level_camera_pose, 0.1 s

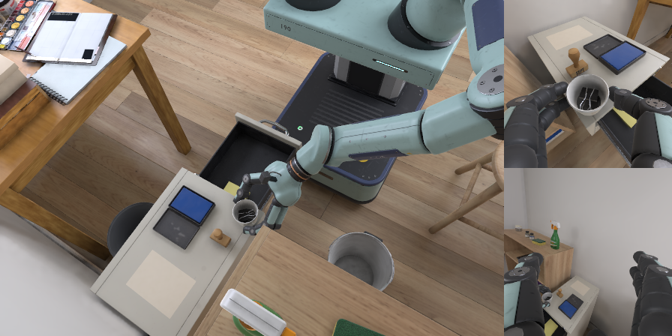R -295 444 625, -3 7 -100, -99 -13 2, 152, tips 0 -92 177, 15 90 178, -15 90 178. L -108 922 343, -72 62 -32, -40 0 92, 64, tips 0 44 176, 15 -43 178, -15 -42 178. Camera 1060, -9 89 45, 99 10 0
R426611406497507400401487502152t500500500i500500500m500500500 L473731336428562468460500592064t500500500i500500500m500500500

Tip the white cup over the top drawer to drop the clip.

Li500501500
